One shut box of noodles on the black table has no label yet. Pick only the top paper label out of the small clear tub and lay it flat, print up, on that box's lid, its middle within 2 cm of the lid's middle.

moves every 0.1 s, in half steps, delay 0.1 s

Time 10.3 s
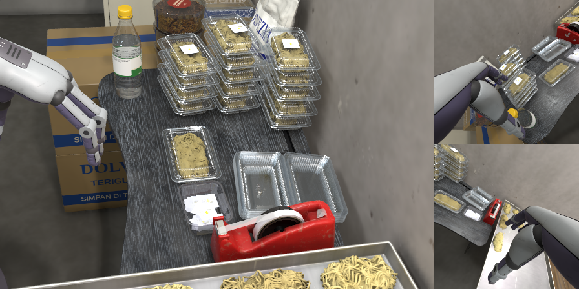C540 R453609380500600501600500506106t516488636i528615637m505616638r482616634 L458608508500600500400500493106t516512636i528385637m506384638r482384634

hold
Rm500498500
Rm500480500r501490502
Rm500458495r504459498
Rm500436476r506431479
Rm500442461r505432459
Rr503460464
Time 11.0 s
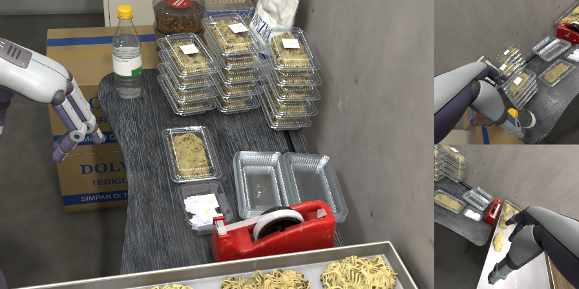C540 R453609380500600501600500506083t516488636i528615637m505559625r487559625 L458608508500600500400500493106t516512636i528385637m505384638r482384634

Rr501484475
Rr500495488
Ri500499500r500497493
R508506503t500506501i499494501
R520514509499498502500t500511501i499488501
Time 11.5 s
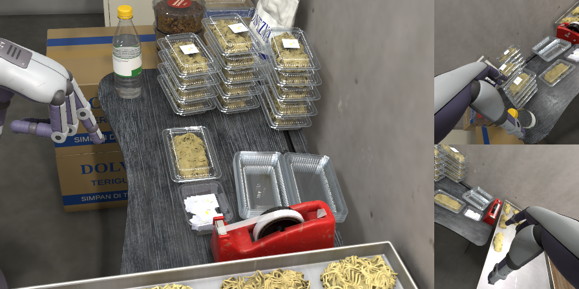C540 R453609380500600501600500506072t517488636i528614637m505537599r489531590 L458608508500600500400500493106t517512636i528385637m505384638r482384634

R536524517t500512501i499486501r500500499
R549534524499498502500t500512500i499489500
R561546532497496501500t500512500i499490500
R571556540497494501500t500511500i499490500
R576562544499494502500t500512500i499490500
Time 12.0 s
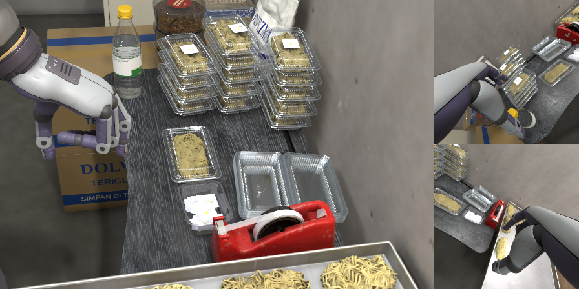C540 R464617385498600499600502508045t517505637i527597639m506537599r489531588 L458608508500600500400500493106t517512636i528385637m506384638r482384634

R575566546499494502500t500511500i499490500
R572568547500494500500t500510500i499489500
R569570546501494498500t500509500i499487500
R566574547503492499500t500508500i499486500
R563578548503492497500t500509500i500493500
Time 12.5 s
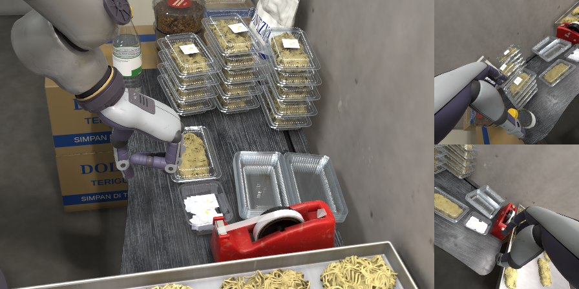C540 R484635398496600498599504514021t517521637i525579639m505537599r489531588 L458608508500600500400500493106t517512636i528385637m505384638r482384634

R562580546501494496500t500503500i500497499
R558582546501494496500t501511498i499486496m500499497r500499498
R550580537502494494500t500502500i500497500m500500499r500499500
R541574528502496494500t500503499i500498499r500500501
R531564520t501515496i499488496m500499498r500500497
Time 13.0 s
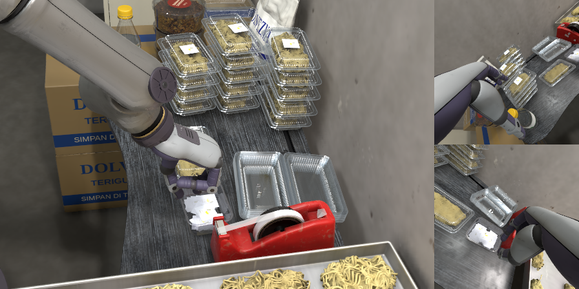C540 R501659411499600499598501521002t517532636i524565637m506536597r489530588 L458608508500600500400500493106t517512636i528385637m505384638r482384634

R523548513501498496500t499501501i500503501m500500501r500501500
R515530505t500504499i500497499m500499499r500500499
R506512500t499493502i501510503m500500502r500500502
R503502499
hold
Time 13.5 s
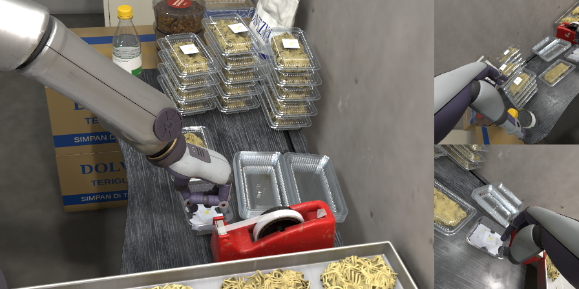C540 R505668414501600500598499522000t517535636i524566637m505536598r489530587 L458608508500600500400500493106t517512636i528385637m505384638r482384634

Rt499499500
R504502506t500499500
R512506515
R514516520500498500500
R515528518500496500500
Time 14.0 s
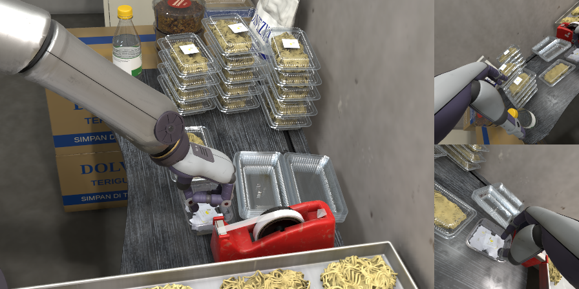C540 R506668415501600500598499522003t517533637i524569638m506536599r489530588 L458608508500600500400500493106t517512636i528385637m506384638r482384634

R512534513
R506530506
R501522503
R502514501
hold
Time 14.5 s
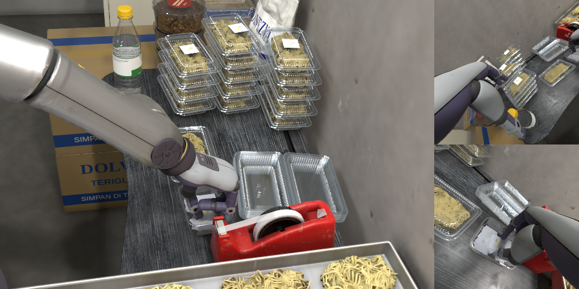C540 R509676418501600500597500524004t517533637i524569638m506536599r489530588 L458608508500600500400500493106t517512636i528385637m506384638r482384634

hold
hold
Ri500501500
hold
hold
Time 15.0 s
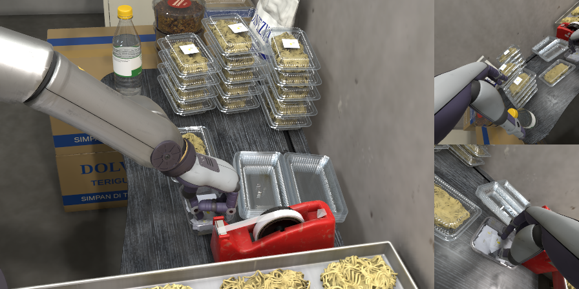C540 R509676418501600500597499524004t517533637i524569638m506536599r489530588 L458608508500600500400500493106t517512636i528385637m506384638r482384634

hold
Ri500501500
hold
R500502500
hold
Rt500501500
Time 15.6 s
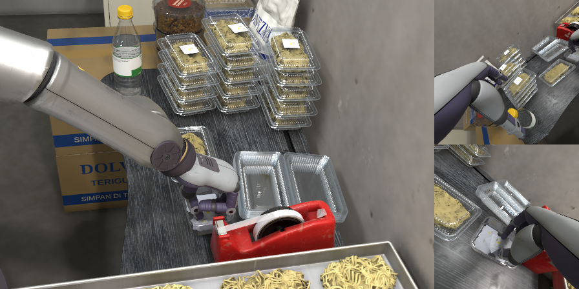C540 R509676418501600500597499524004t517533637i524569638m506536599r489530588 L458608508500600500400500493106t517512636i528385637m506384638r482384634

hold
hold
Ri500501500
hold
hold
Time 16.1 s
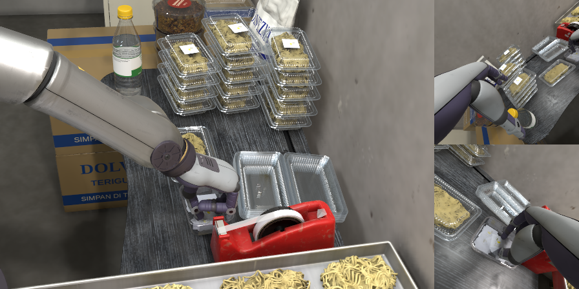C540 R509676418501600500597499524003t517533637i524569638m506536599r489530588 L458608508500600500400500493106t517512636i528385637m506384638r482384634

Rt500499501
hold
Ri500502501
hold
hold
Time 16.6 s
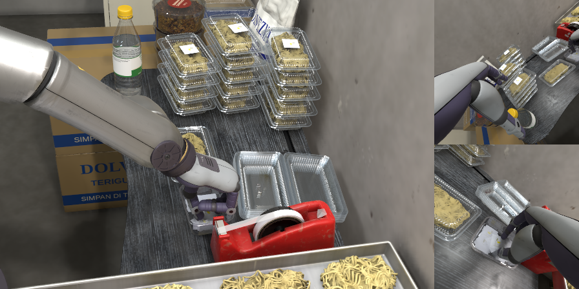C540 R509676418501600500597499524003t517533637i524569638m505536599r489530588 L458608508500600500400500493106t517512636i528385637m506384638r482384634

hold
Rt500499499
Ri500501500
hold
hold
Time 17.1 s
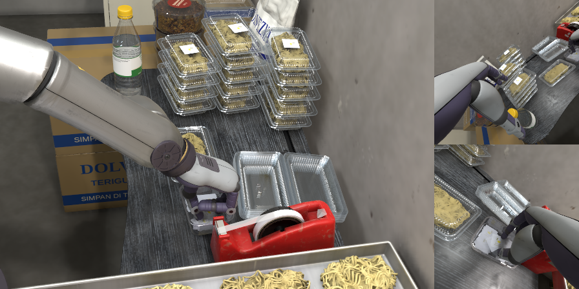C540 R509676418501600500597499524004t517533637i524570638m505536599r489530588 L458608508500600500400500493106t517512636i528385637m506384638r482384634

hold
R498502499t500502500i500498500
R496502499i500496499m500500499r500500499
R494502498t500505499i499494498m500498495r500499496
R494502498r500498495
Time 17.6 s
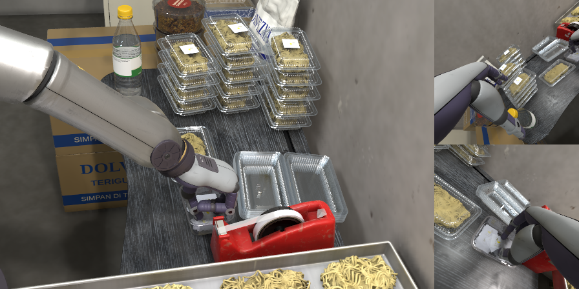C540 R508676418501600500597499524002t516533636i524568638m506536598r489530588 L458608508500600500400500493106t517512636i528385637m505384638r482384634

R494502498m500498495r500499495
R494500498i500498500m500498495r500499495
R494490498m500498495r500499495
R497482497m500498495r500499495
R496476492t500501500i500501500m500499496
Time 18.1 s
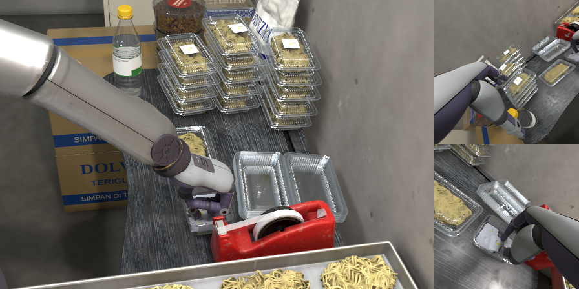C540 R507675417501600500597499524000t517536636i524564637m505533591r489528579 L458608508500600500400500493106t517512636i528385637m506384638r482384634

R491478488t500499500m500500497r500501499
R494484492i500502500m500501500r500501502
Ri500502501m500501502r500501503
Rt500497501i500504501m500504510r500502510
Rt500498501
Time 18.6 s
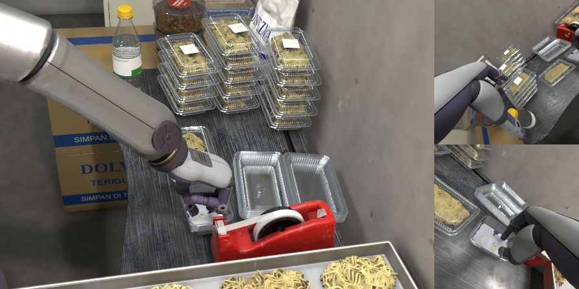C540 R506671415501600500597499524000t517535636i524566637m506533589r489529579 L458608508500600500400500493106t517512636i528385637m505384638r482384634

R500502500t500501501i500499501m500502507
R500508506t500505500i500496500
R500514513t500505500i500495500m500500501r500500501
R499518510t500503500
R499518504t500504499i500495499m500499498r500500499
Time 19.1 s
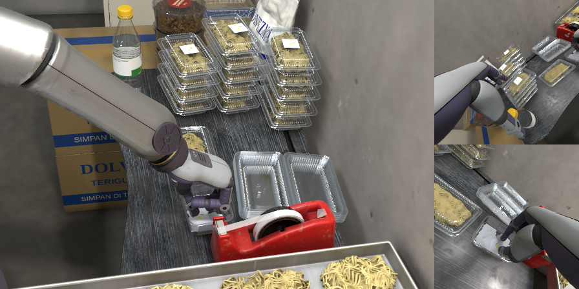C540 R506673417501600500597499524000t517537637i524564638m505536599r489531588 L458608508500600500400500493106t517512636i528385637m505384638r482384634

R500514500t500502500i500498500m500499500r500500501
R500508500t500503499i500498499m500500499r500500499
R500504500t500504499i500498499m500499496r500499497
R500502500500498500500i500497499m500498495r500498495
Rt500505499i500497499m500498495r500499495
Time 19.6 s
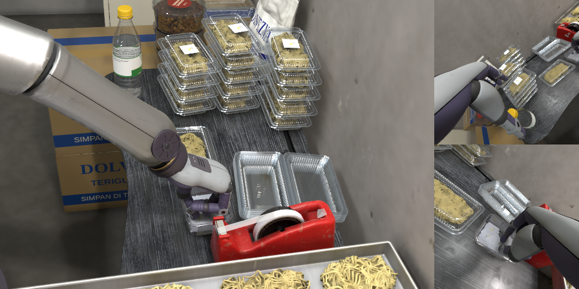C540 R506676417501600500597499524000t518540636i523560637m506536597r489530586 L458608508500600500400500493106t517512636i528385637m506384638r482384634

Rm500498495r500499495
Rt499503499m500498495r500499495
Rt498499500i500503501m500501504r500502506
Rt499502499i500499500m500500502r500501504
R502502501i500499500m500499497r500501500
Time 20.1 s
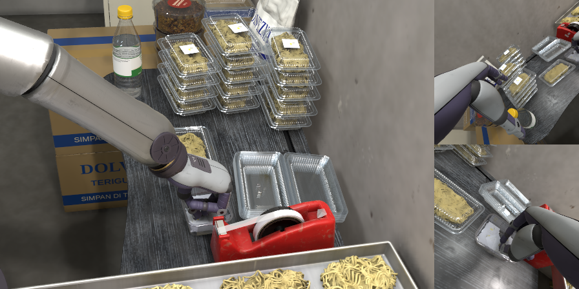C540 R506676417501600500597499524000t518542636i523559637m506535595r489529584 L458608508500600500400500493106t517512636i528385637m506384638r482384634

R504502501m500498495r500499495
R504502501t499502500m500498495r500499495
R505500504m500498495r500499495
R507500505m500498495r500499496
R509502505m500498495r500500497
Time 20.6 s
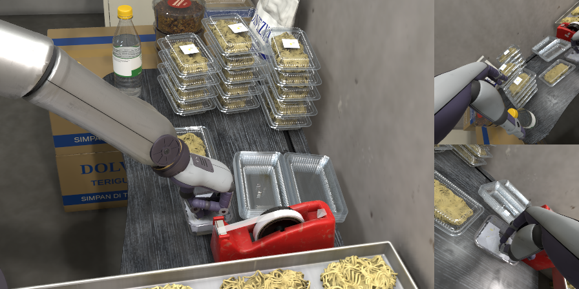C540 R507676418501600500597499524000t518543636i523557636m506534591r489529578 L458608508500600500400500493106t517512636i528385637m506384638r482384634

R509502505t498497501i500505502m500503505r500502510
R507502505i500506502m500503506r500502510
R505502504t498497501i500506502r500502509
Ri500505502r500501504
Ri500501500m500501503
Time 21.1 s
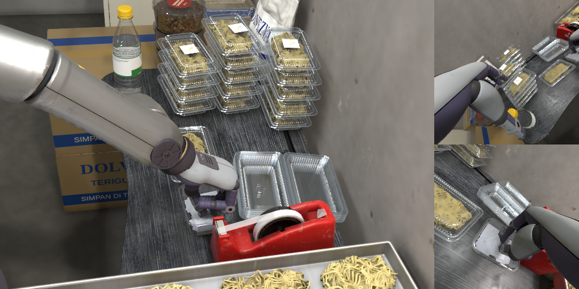C540 R509676419501600500597499524000t517540637i523563638m506536593r489530587 L458608508500600500400500493106t517512636i528385637m505384638r482384634

Ri500498499
hold
Rt498499500m500501503
R500500500
hold
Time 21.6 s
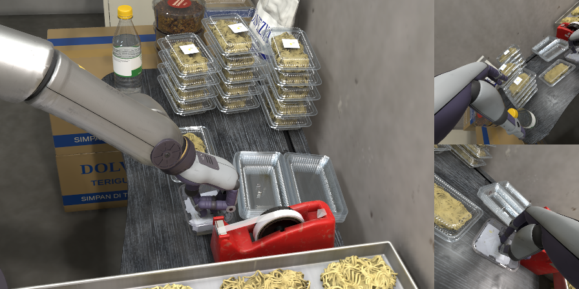C540 R509676419501600500597499524000t517540637i523562638m506536595r489531588 L458608508500600500400500493106t517512636i528385637m506384638r482384634

Rm500500502
Rt497500500m500500502
Rm500500502
Rm500500502
hold
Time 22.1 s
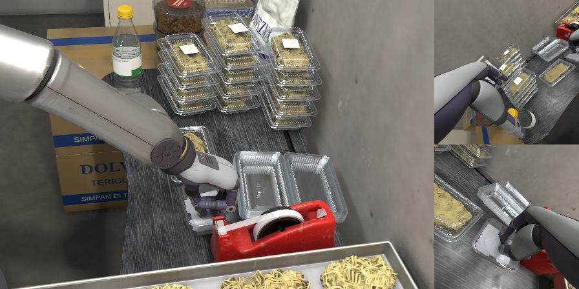C540 R509676419501600500597499524000t517540637i523562638m505536596r489531588 L458608508500600500400500493106t517512636i528385637m505384638r482384634

R500504500m500500502
Rt497501500
R500504500
Rm500501502
hold
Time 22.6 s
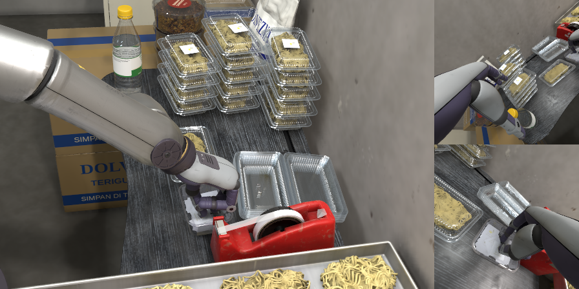C540 R509676419501600500597499524000t517539637i523562638m506536597r489531588 L458608508500600500400500493106t517512636i528385637m505384638r482384634

Rt497502499
hold
hold
hold
hold
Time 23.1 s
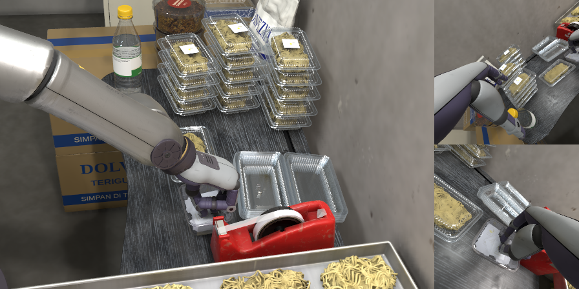C540 R509676419501600500597499524000t517540637i523562638m505536597r489531588 L458608508500600500400500493106t517512636i528385637m505384638r482384634

Rt496501499m500500501
hold
hold
hold
Rt499504500i500496500
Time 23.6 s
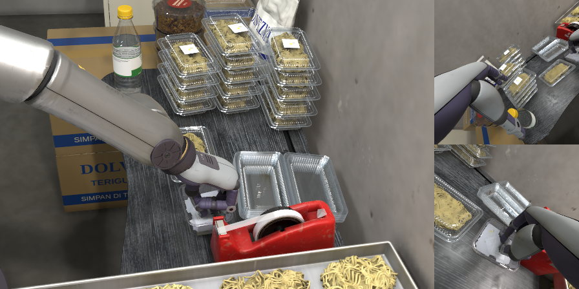C540 R509676419501600500597499524000t517541637i523562638m506536597r489531588 L458608508500600500400500493106t517512636i528385637m506384638r482384634

R502502501
R506502502i500496500
R506504502t499505500i500496500
R504504501t500509497i500493497m500499500r500500499
R502504501t502525490i498478489m500498496r500499495
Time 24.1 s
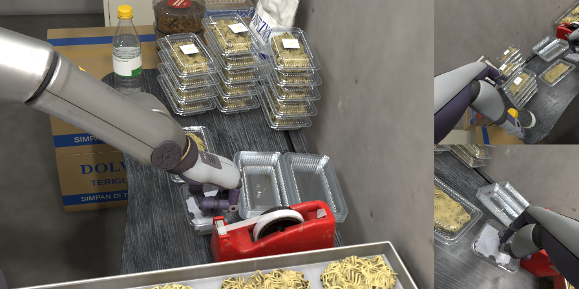C540 R510676419501600500597499524000t518542638i523557638m506537598r489531588 L458608508500600500400500493106t517512636i528385637m505384638r482384634

R500502500t504538480i498466478m500498495
R500500500t504540478i497464476m500498495r500499495
R500494500t505538479m500498495r500499495
R500490500i497467477m500499496
R498486495t505527487i498478486m500498497r500500499
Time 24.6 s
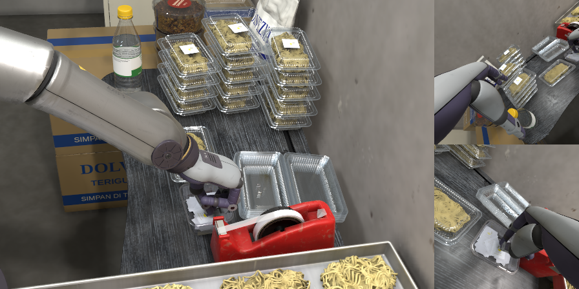C540 R510675419501600500597499524000t515546636i523552636m505537596r489529581 L458608508500600500400500493106t517512636i528385637m506384638r482384634

R491482488t502505497i500499497m500499500r500501505
R485484484t501489500i501514501m500499503r500501508
R481488481t500488501i501514502m500499501r500501507
R480492478m500500502
R483492481
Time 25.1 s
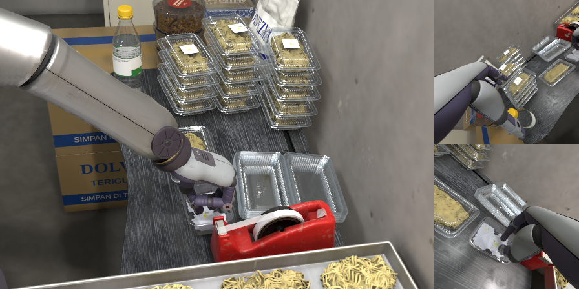C540 R507672416501600500597499524000t518539636i524564637m506536597r489530587 L458608508500600500400500493106t517512636i528385637m506384638r482384634

R490496488i500502500
Rt500499500
hold
hold
hold
R503502510t500503500i500498500
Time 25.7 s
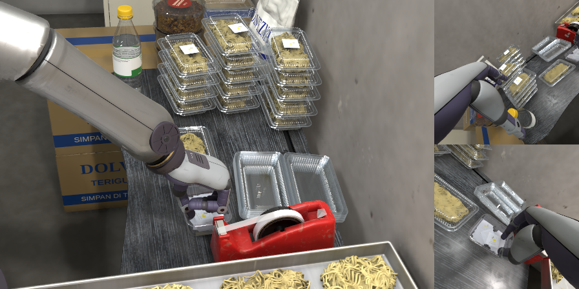C540 R505671413501600500597499524003t517534637i524569638m505536598r489530588 L458608508500600500400500493106t517512636i528385637m505384638r482384634

R507506517t500505500i500496500
R507512522i500496500
R507520522500498500500t500504500i500496500
R505520515t500503499i500497499
R501516504t500504499i500497499m500498496r500499496
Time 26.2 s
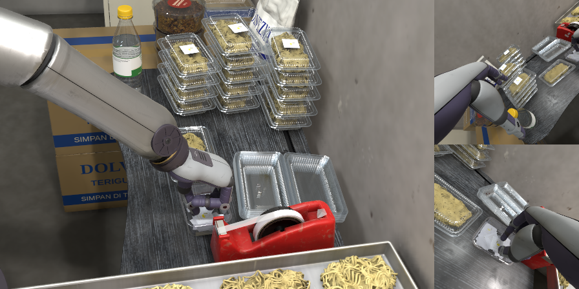C540 R506673417500600500597500525000t517537637i524565638m505537599r489530588 L458608508500600500400500493106t517512636i528385637m506384638r482384634

R500512500t499500500i500501500m500499500r500501500
R500508500t500503499i500498499m500499498r500500498
Ri500498500m500498495r500499497
R500502500t500507498i500494499m500498495r500499496
Rt500507498i500495498m500498495r500499496
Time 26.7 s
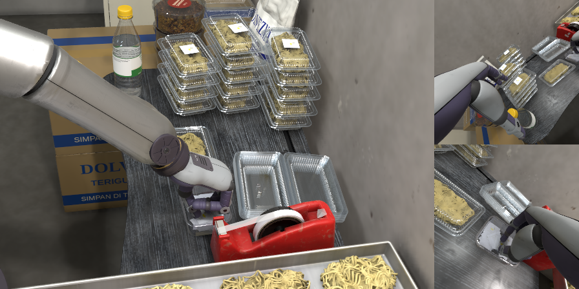C540 R506676418501600500597499525000t518540636i523561637m505536597r489530586 L458608508500600500400500493106t517512636i528385637m506384638r482384634

Rt500507498i500495498
Rt500507498i500496498m500498496r500500498
Rt500507498i500496499r500500498
R502500501t500507498i500495498m500498496
R504502501t498496501i500506502m500502506r500501507
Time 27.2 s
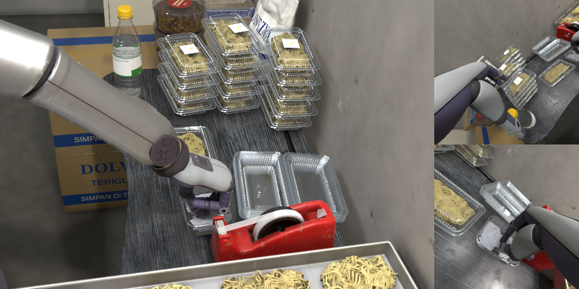C540 R506676418501600500597499525000t518544635i523557635m505535593r489529581 L458608508500600500400500493106t517512636i528385637m505384638r482384634

R506502502t500507498i500495498m500501503r500501505
R508502503t500515495i499488495m500500499r500500501
R504492499t500511496i499491496m500499499
R498480493t499499499i500503500m500500502r500500501
R492476482t498489501i501512502m500501505r500501504
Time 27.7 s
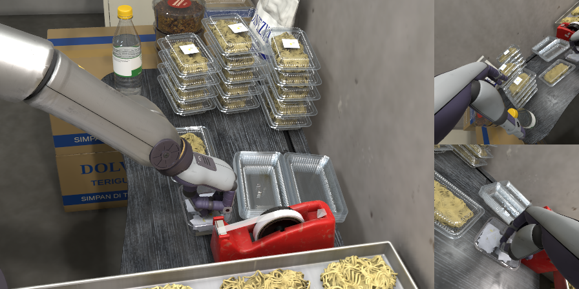C540 R508676419501600500597500525000t518545635i523556635m506535593r489530584 L458608508500600500400500493106t517512636i528385637m505384638r482384634

R489480473t498488502i501513503
R491488478m500501503r500501503
Rt499496501i500503501m500501502
hold
hold
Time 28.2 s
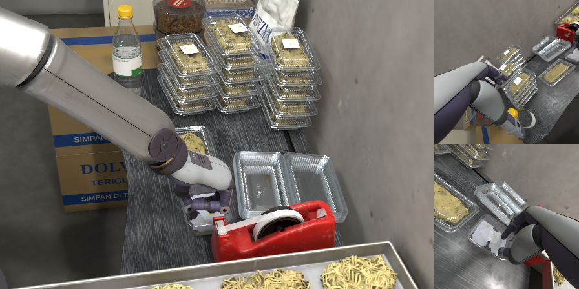C540 R506671414501600500597499525003t516534637i524569638m506536598r489531588 L458608508500600500400500493106t517512636i528385637m506384638r482384634

R505500510t500506500i499495500
R510504519500502500500
R513510522t500506500i499494500
R515516522500502500500t500506498i499494498m500499499r500500499
R509518516m500498495r500499495
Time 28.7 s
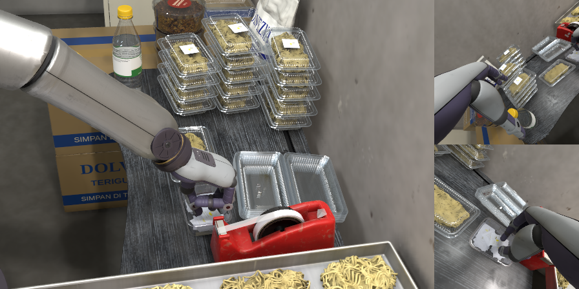C540 R507672417501600500597499524000t517538637i524564638m506537599r489531588 L458608508500600500400500493106t517512636i528385637m506384638r482384634

R504514508t500502500i500499500m500499499r500500499
R502510501t500503500i500498500m500498497r500499498
R500508500m500498495r500499497
Rr500499495
R498504499t498500500i500504501m500500502r500501503
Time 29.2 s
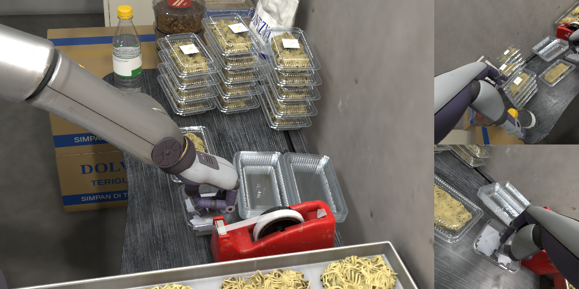C540 R509676419500600500597500524000t518540637i523559637m505536596r489530585 L458608508500600500400500493106t517512636i528385637m506384638r482384634

R496504499m500501503
R494502498i500505502r500501505
R492504497m500500502
R492504497i500502501
R494504500500500500500
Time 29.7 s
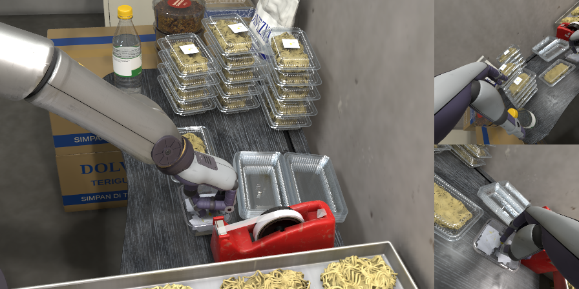C540 R508676419501600500597499524000t518540637i523563639m506536597r489531588 L458608508500600500400500493106t517512636i528385637m505384638r482384634

R496504501t497500500
hold
hold
hold
R496504499i500500499
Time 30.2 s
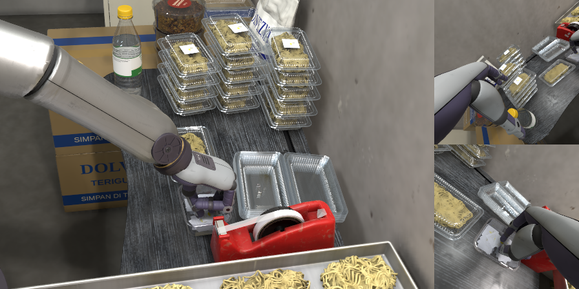C540 R507676419501600500597499524000t517539637i523563639m506536597r489531588 L458608508500600500400500493106t517512636i528385637m505384638r482384634

R494504498t497502499
R492504497i500499499
R492504499i500499500
R492504499t499505499i500497499
Rt500510497i499492497m500499497r500499496
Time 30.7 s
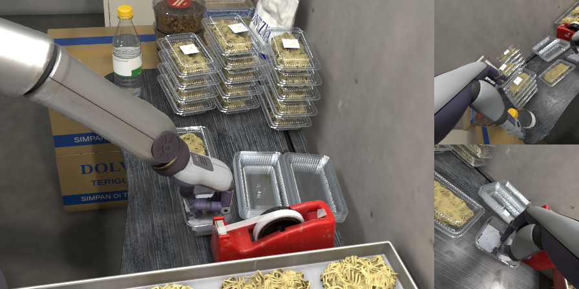C540 R506676418501600500597499524000t517540637i523562638m506536598r489531588 L458608508500600500400500493106t517512636i528385637m506384638r482384634

R494504498t501516494i499486494m500498495r500498495
Rm500498495r500499495
R500500500t500511496i499493497m500498495r500499495
Rt500512496i499492496m500498495r500499495
Ri499491496m500498495r500499495
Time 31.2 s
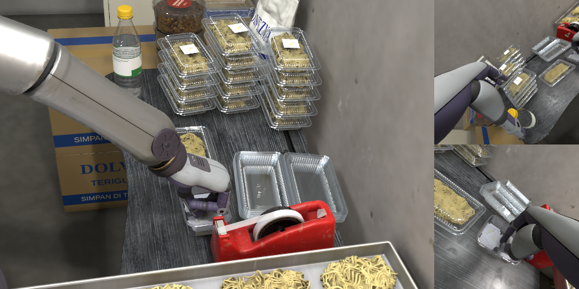C540 R505676418501600500597499524000t518545635i523556635m506536595r489529582 L458608508500600500400500493106t517512636i528385637m505384638r482384634

Rm500498495r500499495
Rt501511496i500492497m500498495r500499495
Rm500498495r500499495
Rt500509497i499494498m500498495r500500495
Rt499495502i500506503m500501506r500503514
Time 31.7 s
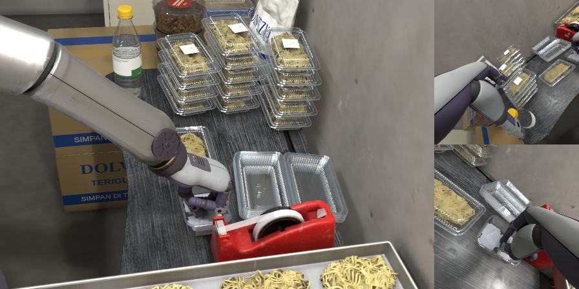C540 R505676418501600500597499524000t517545635i523556636m506536592r489527574 L458608508500600500400500493106t517512636i528385637m505384638r482384634

Rm500501507
Rt499496501
Ri500504501m500501503
Ri500504501m500501503
Rt498499500
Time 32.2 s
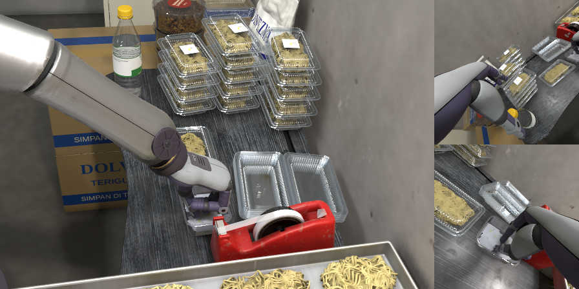C540 R506676418501600500597499524000t518541637i523560638m506536596r489530588 L458608508500600500400500493106t517512636i528385637m505384638r482384634

Ri500504501
Rt497499500
R498502499
R498498499i500502500
R500496500t498498500i500503500
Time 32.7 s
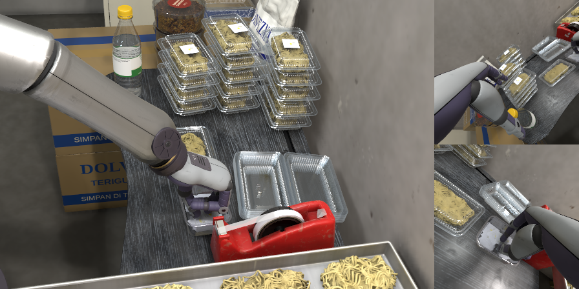C540 R506676418501600500597499524000t518540637i523563639m505536596r489530588 L458608508500600500400500493106t517512636i528385637m505384638r482384634

R503492503500502494500t499498500
R509490505503502486500i500500499
R514494507504500482500i500499500
R520498509504500484500
R517502511501500490500i500499500
